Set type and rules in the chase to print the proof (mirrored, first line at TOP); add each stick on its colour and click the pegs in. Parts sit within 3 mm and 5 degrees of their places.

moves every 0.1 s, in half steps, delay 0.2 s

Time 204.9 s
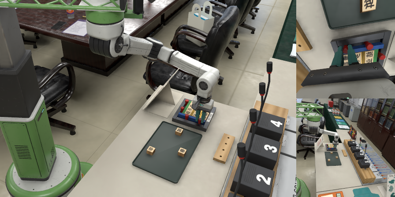C538 R575753533500600500410500543018e511680584

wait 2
R500508500
R500498500
R500496500
hold
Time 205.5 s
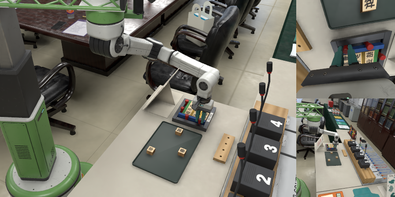C538 R575754533500600500410500543018e511680584

hold
R500498500
R500500500500500500510
R500500500500500500508
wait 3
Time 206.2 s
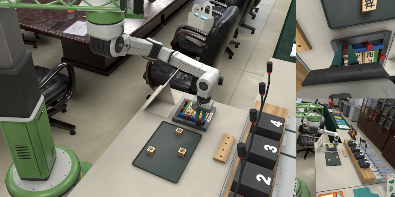C538 R575754533500600500410500543023e511680584

hold
hold
hold
R500476500
R496448500
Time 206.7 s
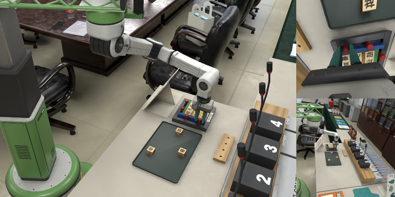C538 R575754533500600500410500543026e511681584

R478420499e496462524
R454408493500500500534e486458533
R425418489e468470536
R405442486e456484533
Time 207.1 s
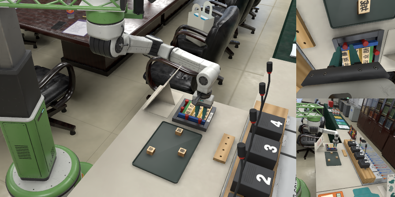C538 R572741532500600500410500543026e510674589

R415464486
R440480492
R470492496
hold
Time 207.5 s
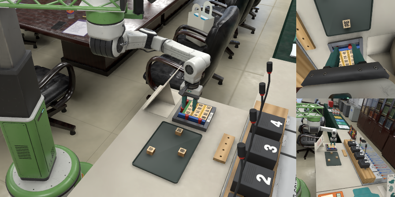C538 R555730530501600500410501543050e502672594

R498500500500500502500
hold
hold
hold
